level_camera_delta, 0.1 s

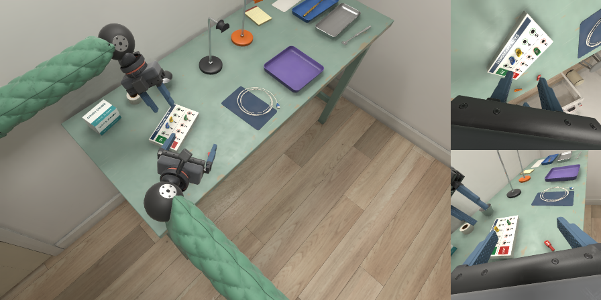R -79 677 386, 23 34 91, 97 4 -26, 110. L -177 678 520, 44 85 -30, 90 -42 10, 46. Camera 1568, 1 88 48, 100 -2 0

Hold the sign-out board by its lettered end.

R473509509492505501500 L503502502509514511473
